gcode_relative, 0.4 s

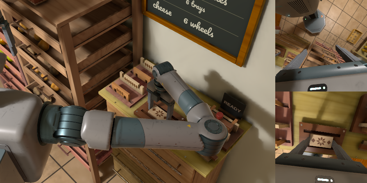R 420 -495 35, -1 1 -100, -60 -80 0, 97. L 342 118 407, 0 0 -100, 0 100 0, 128. Base. Camera -457 -509 1128, 67 9 -74, 13 -99 0

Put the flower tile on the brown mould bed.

T1 G91 G1 X0.2 Y0.0 Z-0.8 A0.0 B0.0 C0.0 S113.6
